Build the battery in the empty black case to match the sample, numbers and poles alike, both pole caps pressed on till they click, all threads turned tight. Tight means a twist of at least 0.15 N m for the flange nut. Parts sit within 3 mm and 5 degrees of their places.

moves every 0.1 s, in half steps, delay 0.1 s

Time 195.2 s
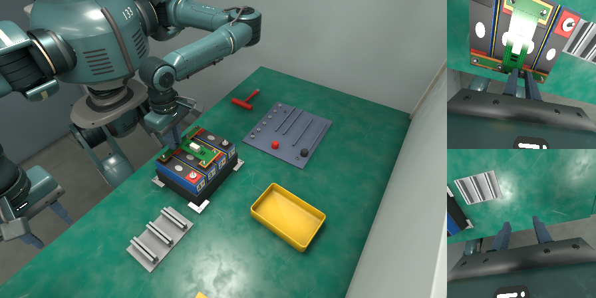C547 R417610305500600500441500419046e343567317 L462625374501600499446500416016e512571430

L500500500500386500500
L500498500500386500500
L500500500502386500500
L500500500502386500500
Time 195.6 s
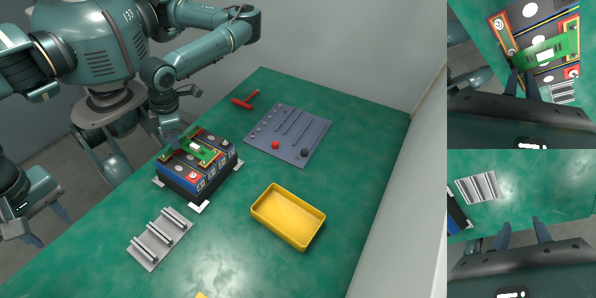C547 R417609305500600500441500419046e343568317 L462625374501600500541499409016e512570430

L500500500502386500500
L500500500500386498500
L500500500500386498500
L498500500500386500500
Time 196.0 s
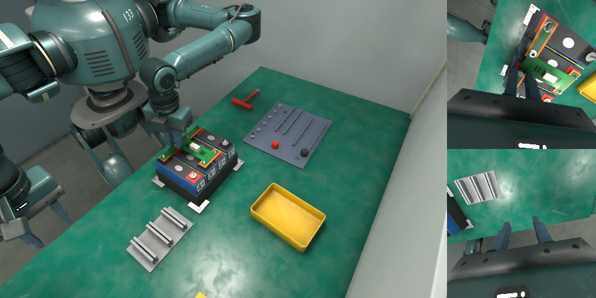C547 R417610305500600500441500419046e343568317 L462625374501600501596500472016e512569430

L500500500502386500500
L500500502502386500500
L500500500500386500500
L500500500500384500500
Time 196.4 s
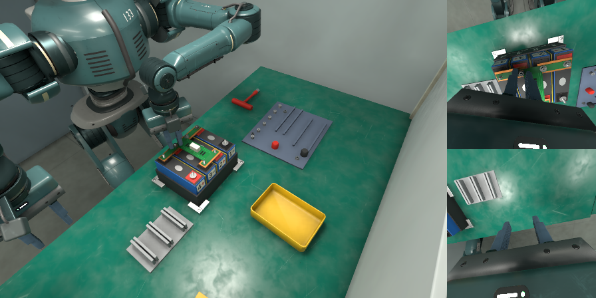C547 R417610305500600500441500419046e343568317 L462625374500600501583500555016e512569430

L500500500502386500500
L500500500502394500500
L500500500502436500500
L500500500500478500484
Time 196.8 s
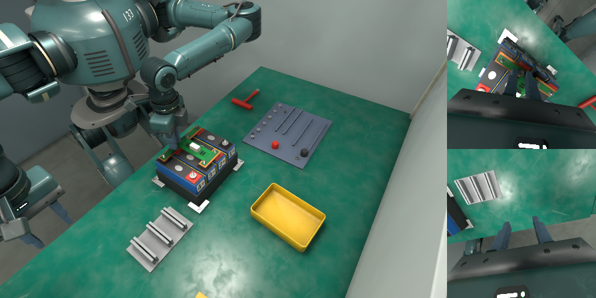C547 R417610305500600500441500419046e343568317 L462625374499600500513500599016e512568430

hold
hold
hold
L500500500500508500500
